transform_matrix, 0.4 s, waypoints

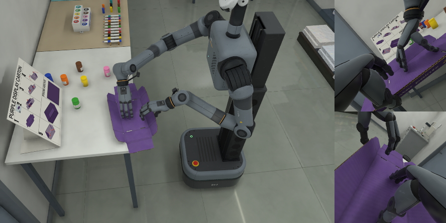R 568 65 815, -6 6 -100, -3 100 6, 96, tips 17 -18 118, 29 106 123, 6 108 124, -18 107 121. L 466 156 854, 44 5 -89, -89 -11 -45, 52, tips 17 -10 124, 26 -78 125, 6 -79 124, -15 -78 121. Base. Camera 453 1104 1989, -6 -65 -76, -100 7 2
right matrix: -0.998 -0.027 -0.063 0.568 -0.031 0.998 0.063 0.065 0.061 0.065 -0.996 0.815; gripper: 0.096; thumb: 0.017 -0.018 0.118; index: 0.029 0.106 0.123; middle: 0.006 0.108 0.124; ring: -0.018 0.107 0.121
left matrix: 0.122 -0.887 0.445 0.466 -0.993 -0.111 0.049 0.156 0.006 -0.447 -0.894 0.854; gripper: 0.052; thumb: 0.017 -0.010 0.124; index: 0.026 -0.078 0.125; middle: 0.006 -0.079 0.124; ring: -0.015 -0.078 0.121
base: 0.000 0.000 0.000

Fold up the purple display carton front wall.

right matrix: -0.997 -0.032 -0.075 0.568 -0.034 0.999 0.030 0.060 0.074 0.032 -0.997 0.803; gripper: 0.094; thumb: 0.015 -0.017 0.119; index: 0.029 0.106 0.124; middle: 0.006 0.097 0.127
left matrix: 0.114 -0.952 0.284 0.509 -0.993 -0.111 0.026 0.161 0.007 -0.285 -0.959 0.864; gripper: 0.036; thumb: 0.017 -0.022 0.123; ring: -0.016 -0.078 0.121
